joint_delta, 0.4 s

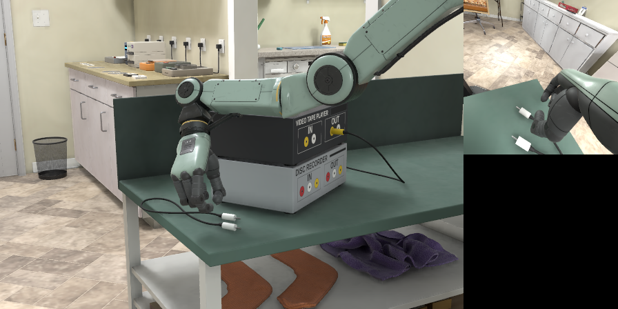R joints -16 41 46 31 -107 -88, 565 237 46, -24 -20 -95, -42 90 -8, 12, tips 22 34 129, 23 79 130, 8 52 89, -13 49 79. Torso joints 802. Base. Camera -369 1043 440, 72 -66 -22, -68 -73 -2

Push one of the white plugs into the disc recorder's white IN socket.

R502544395480527415500t500499500i500500500m500500500r500500500
